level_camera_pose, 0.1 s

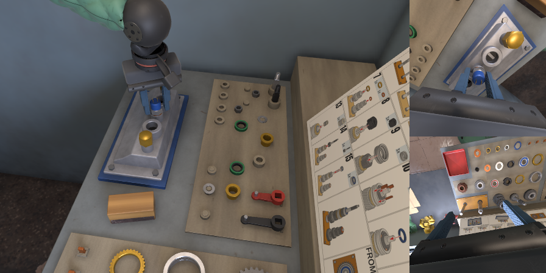R -90 201 -212, 0 100 0, 6 0 100, 110. L -98 504 523, -1 100 0, -94 -1 -33, 34. Base. Camera 601, 2 76 65, 100 -2 0
R478550197500600500506500600110 L475626381499600500406499467034 B500500500

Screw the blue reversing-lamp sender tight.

L475626381499600500406499466000
